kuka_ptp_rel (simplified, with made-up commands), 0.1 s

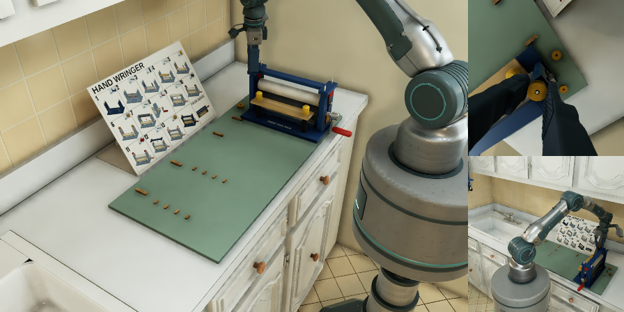R joints 41 49 73 -2 55 124, 545 -453 198, 2 -5 -100, 28 -96 5, 24. Torso joints 330. Base. Camera 290 936 852, 18 -78 -60, -98 -22 -2

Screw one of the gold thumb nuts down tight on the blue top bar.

PTP_REL {A1 0.01, A2 -0.03, A3 0.08, A4 -0.31, A5 0.39, A6 12.41}
GRIP(19.3)
